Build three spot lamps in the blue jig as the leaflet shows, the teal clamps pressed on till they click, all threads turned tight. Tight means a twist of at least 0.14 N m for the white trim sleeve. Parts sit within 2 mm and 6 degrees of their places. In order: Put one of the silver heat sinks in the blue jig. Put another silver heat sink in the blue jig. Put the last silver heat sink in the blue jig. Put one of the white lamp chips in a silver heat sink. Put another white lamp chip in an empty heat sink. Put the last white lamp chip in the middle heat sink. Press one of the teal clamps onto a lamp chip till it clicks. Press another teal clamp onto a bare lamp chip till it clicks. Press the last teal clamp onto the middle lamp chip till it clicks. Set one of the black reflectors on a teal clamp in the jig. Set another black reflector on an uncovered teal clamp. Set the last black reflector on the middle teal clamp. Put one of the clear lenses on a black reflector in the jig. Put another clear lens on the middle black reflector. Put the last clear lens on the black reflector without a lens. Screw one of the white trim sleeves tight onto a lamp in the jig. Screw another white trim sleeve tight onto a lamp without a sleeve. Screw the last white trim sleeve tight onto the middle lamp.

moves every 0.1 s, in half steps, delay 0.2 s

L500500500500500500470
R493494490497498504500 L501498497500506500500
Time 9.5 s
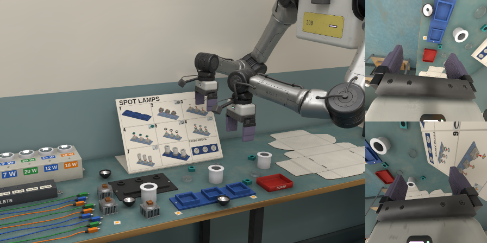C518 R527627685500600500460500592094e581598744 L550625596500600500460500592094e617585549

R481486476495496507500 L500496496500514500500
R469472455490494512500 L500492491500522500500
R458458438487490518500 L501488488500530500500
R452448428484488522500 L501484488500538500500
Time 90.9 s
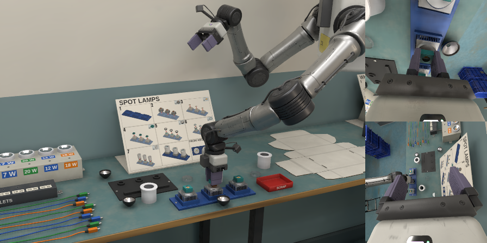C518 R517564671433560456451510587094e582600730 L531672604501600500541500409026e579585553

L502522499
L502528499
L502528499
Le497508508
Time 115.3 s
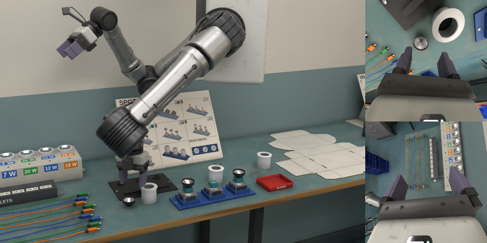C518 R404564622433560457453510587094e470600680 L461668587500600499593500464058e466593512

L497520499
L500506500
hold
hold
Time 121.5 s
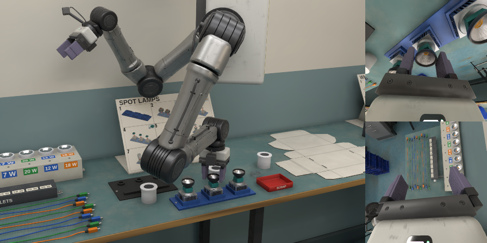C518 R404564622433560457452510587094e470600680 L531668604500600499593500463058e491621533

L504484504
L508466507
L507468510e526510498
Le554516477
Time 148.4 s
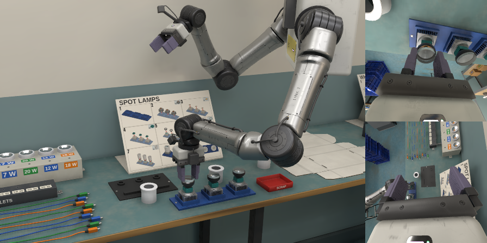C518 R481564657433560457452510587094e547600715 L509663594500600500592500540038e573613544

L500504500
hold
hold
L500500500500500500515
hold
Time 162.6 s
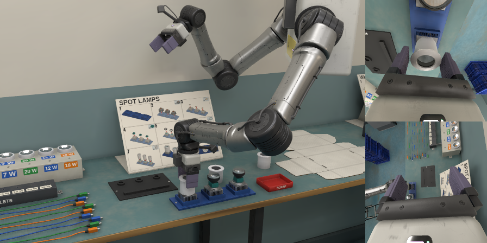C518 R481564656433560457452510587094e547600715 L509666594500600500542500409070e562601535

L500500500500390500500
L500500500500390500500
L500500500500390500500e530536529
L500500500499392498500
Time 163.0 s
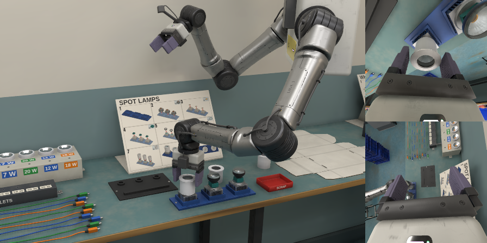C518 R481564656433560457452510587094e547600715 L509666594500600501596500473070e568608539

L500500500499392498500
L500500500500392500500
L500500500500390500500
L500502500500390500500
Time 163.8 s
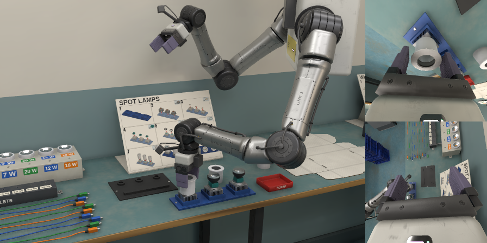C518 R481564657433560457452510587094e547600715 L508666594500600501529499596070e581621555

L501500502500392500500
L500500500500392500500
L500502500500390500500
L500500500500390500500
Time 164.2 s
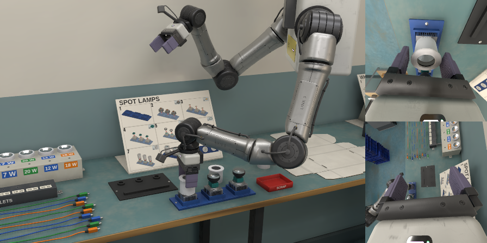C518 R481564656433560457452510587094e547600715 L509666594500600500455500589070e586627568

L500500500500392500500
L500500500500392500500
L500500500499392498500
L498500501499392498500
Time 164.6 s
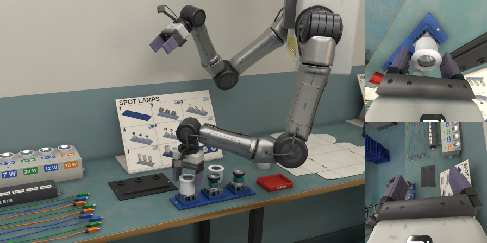C518 R481564657433560457452510587094e547600715 L509666594500600501409499541070e589630580

L498500501500398500500
L500500500498434501500
L500500500498474501500
hold
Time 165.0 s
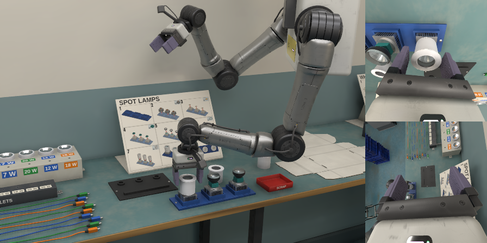C518 R481564657433560457452510587094e547600715 L509666594500600501408500461070e590630599

L500500500500500500485
L501500502
hold
hold
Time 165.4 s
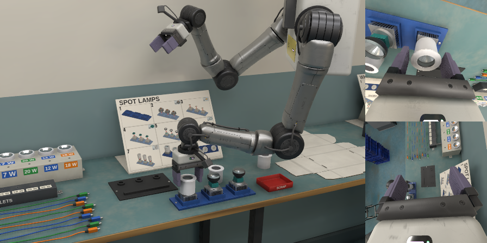C518 R481564656433560457452510587094e547600715 L509666594500600500410500456070e590630599

hold
hold
L499500498500508500500
L499500498500544500494e501504462
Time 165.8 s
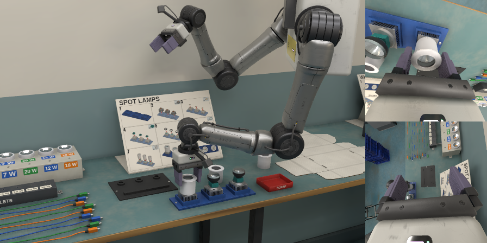C518 R481564656433560457452510587094e547600715 L509666594500600500410500456059e590630599

L499500498500582500500
L499500498501604502500
L500500500501608502500
L498500501501610502500e491494415
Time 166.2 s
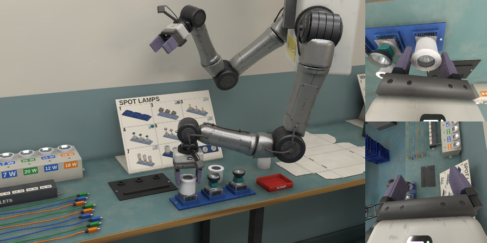C518 R481564656433560457452510587094e547600715 L509666594501600500400501493059e590630593

L500500500500610500500
L499500498500610500500
L498500501501608502500
L498500501501608502500
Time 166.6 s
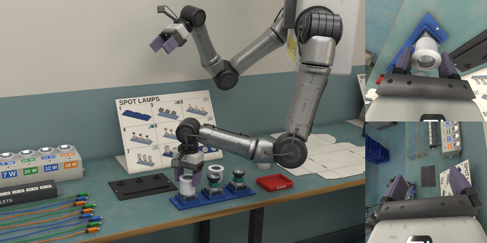C518 R481564656433560457452510587094e547600715 L509667594500600500424500564059e588629576

L499500503500610500500
L501500502500610500500
L500500500500608500500
L500498500502608499500
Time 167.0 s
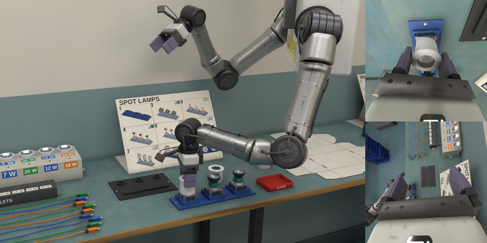C518 R481564656433560457452510587094e547600715 L509667594500600500500500600059e582624559

L500500500500610500500
L498500501500610500500
L500500500500608500500
L500498500500608500500
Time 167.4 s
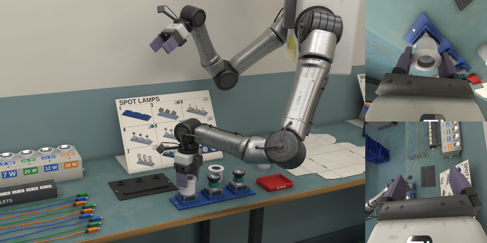C518 R481564656433560457452510587094e547600715 L509667594500600500563500578059e578619550

L500498500500608500500
L501500502500610500500
L501500502500610500500
L500498500500610500500
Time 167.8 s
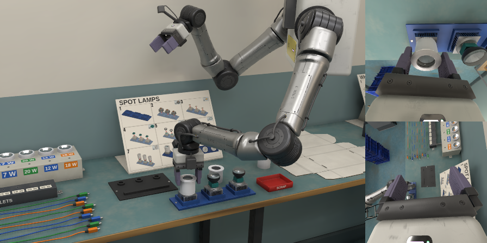C518 R481564656433560457452510587094e547600715 L508667594500600500599500513059e571612542

L500500500500608500500
L500500500500608500500
L500498500500608500500
L500498500500610500500
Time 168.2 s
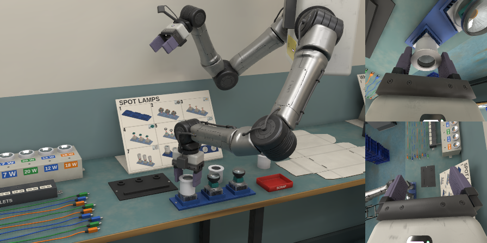C518 R481564656433560457452510587094e547600715 L509667594500600500574501433059e564603536

L500498500500604500500
L500500500500568500500
hold
hold
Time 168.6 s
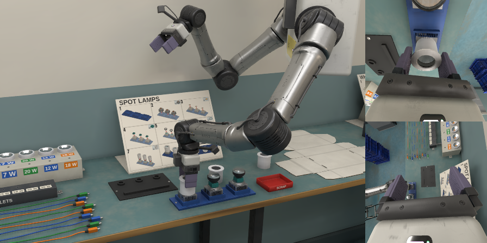C518 R481564656433560457452510587094e547600715 L509667594500600500517501401059e560598534

hold
L500498500500500500511
hold
hold
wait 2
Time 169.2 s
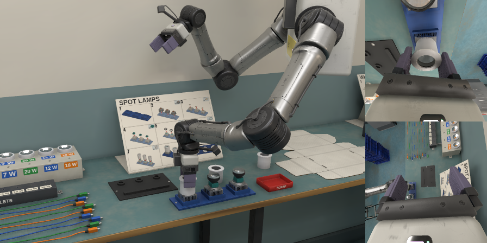C518 R481564657433560457452510587094e547600715 L509667594500600500515500401059e560598534

L500500500
L500500500500476500500
L500500500500436500500
L501502502499404498500e525528514
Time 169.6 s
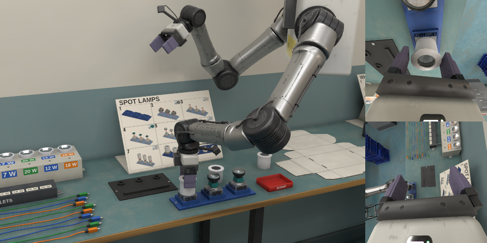C518 R481564656433560457452510587094e547600715 L508667594500600500520500402070e560598534

L503502501499392498500
L502502499500392500500
L499500498500392500500
L499500498500390500500
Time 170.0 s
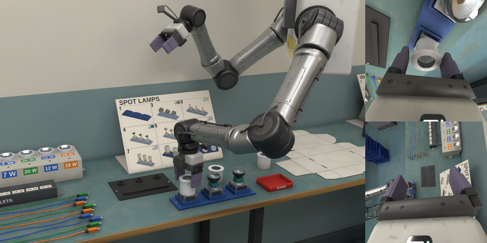C518 R481564657433560457452510587094e547600715 L509667594500600500573500432070e564603536

L499500503500390500500
L501500502500390500500
L500500500500390500500
L500500500500392500500e533536535
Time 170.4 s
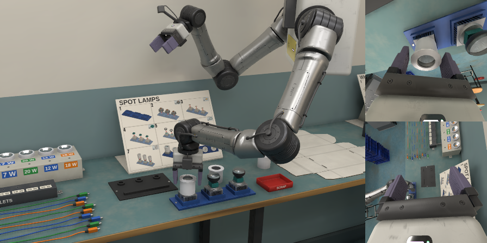C518 R481564657433560457452510587094e547600715 L509667594500600501600500502070e569609540

L500500500499392498500
L501500502499390498500
L500500500500390500500
L500500500500392500500
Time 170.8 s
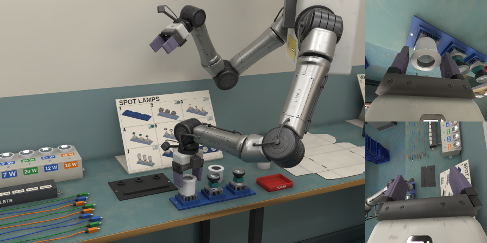C518 R481564657433560457452510587094e547600715 L509667594500600500563499578070e577617549

L500500500500392500500
L500500500500392500500
L500500500498392501500
L500502500499390498500
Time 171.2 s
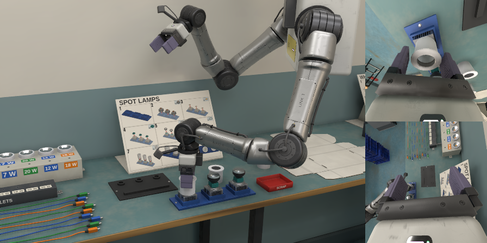C518 R481564657433560457452510587094e547600715 L509667594500600501492499600070e583623559

L501500502500390500500
L500500500500392500500
L500500500500392500500
L500500500499392498500
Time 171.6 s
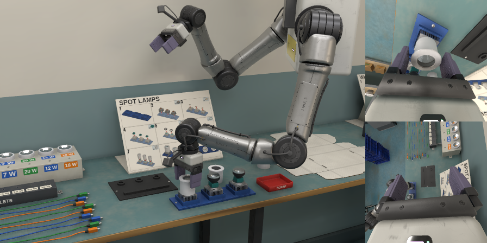C518 R481564657433560457452510587094e547600715 L509667594500600501424499565070e588628573

L500500500497392499500
L500500500498390501500
L498500501500390500500
L499500503500414500500e501498560
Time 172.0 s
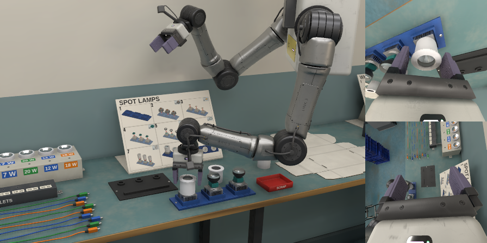C518 R481564656433560457452510587094e547600715 L509667594500600500400500504070e589630585

L498500501498456501500
L501500497498488501500
hold
L500500500500502500485
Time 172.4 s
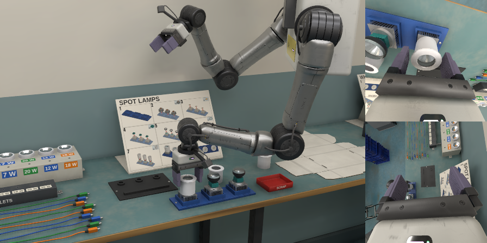C518 R481564656433560457452510587094e547600715 L509667594500600500410500456070e590630598

hold
hold
hold
hold
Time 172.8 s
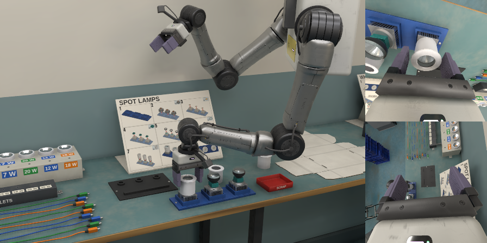C518 R481564656433560457452510587094e547600715 L509667594500600500410500457070e590630598

hold
L500500500500524500500
L500500500500568500495
L500500500500602500500
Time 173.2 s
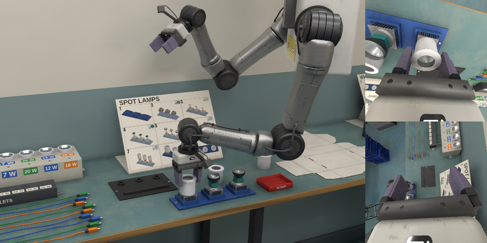C518 R481564657433560457452510587094e547600715 L509667594500600500408500461058e590630597

L500500500500614500500
L501500502500616500500e488494410
L501500502500616500500
L500500500500616500500
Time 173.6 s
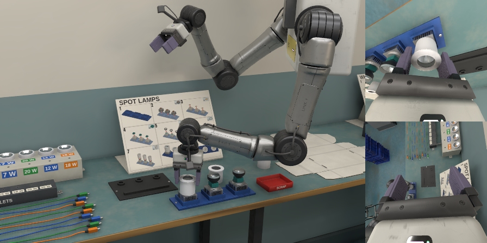C518 R481564656433560457452510587094e547600715 L509667594500600500406500535058e589630581

L500500500500616500500
L500500500500616500500
L500500500500616500500
L500500500500616500500
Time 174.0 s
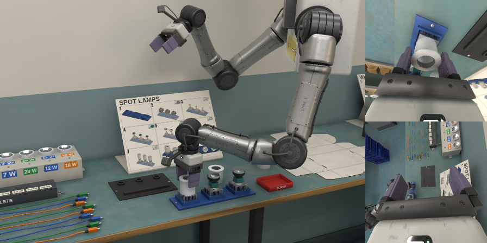C518 R481564656433560457452510587094e547600715 L509667594500600500453500588058e586627568

L500500500500616500500
L500500500500616500500
L500500500500616500500
L500500500500616500500
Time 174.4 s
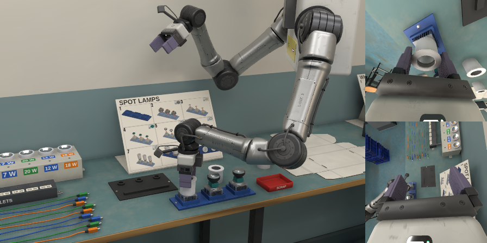C518 R481564656433560457452510587094e547600715 L509667594500600500542500591058e579620552

L500500500500616500500
L500500500498616501500
L500500500500616500500
L500500500500616500500
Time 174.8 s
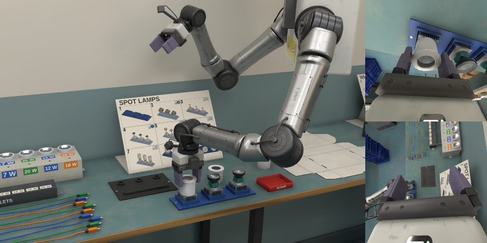C518 R481564656433560457452510587094e547600715 L509667594500600500595500532058e572612543

L500498500500616500500
L500498500501616502500
L500498500500616500500
L500498500500592500500
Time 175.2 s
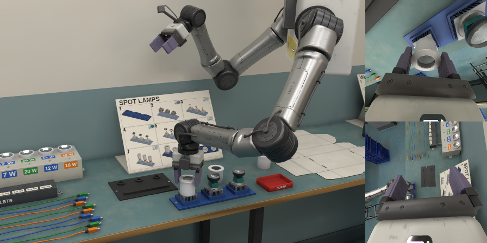C518 R481564657433560457452510587094e547600715 L509667594500600500592500461058e567607538

L500500500500548500500
hold
hold
L500498500500516500500
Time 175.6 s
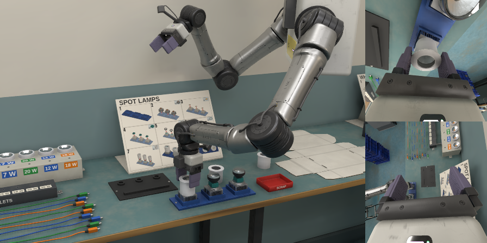C518 R481564656433560457452510587094e547600715 L509667594500600500561500421058e563602536

L500498500500534500500
L500498500500542500500
L500498500500542500500
L500498500500542500500
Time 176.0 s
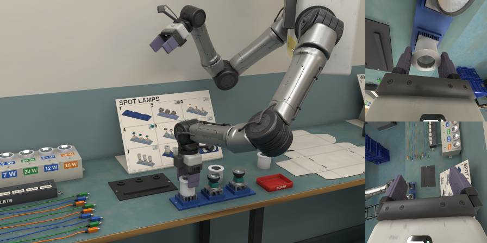C518 R481564656433560457452510587094e547600715 L509667594500600500549500413058e562601535

L500498500500542500500
L500498500501544502500
L500498500501542502500
L500500500500494500500
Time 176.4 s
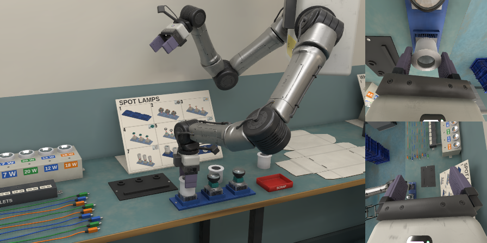C518 R481564657433560457452510587094e547600715 L509667594500600500519500402059e560598534

hold
hold
hold
hold
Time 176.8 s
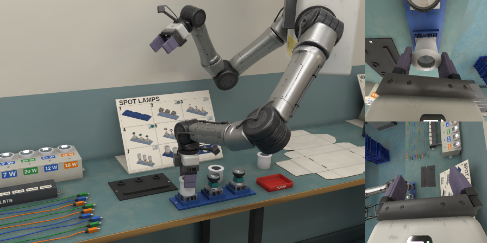C518 R481564657433560457452510587094e547600715 L509667594500600500521500402059e560598534

L500500500500514500500
L500500500500528500500
L500500500500524500500
L500500500500512500514
hold
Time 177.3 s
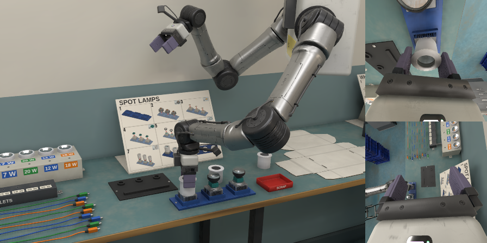C518 R481564656433560457452510587094e547600715 L509667594500600500510500400059e559598534

hold
hold
hold
hold
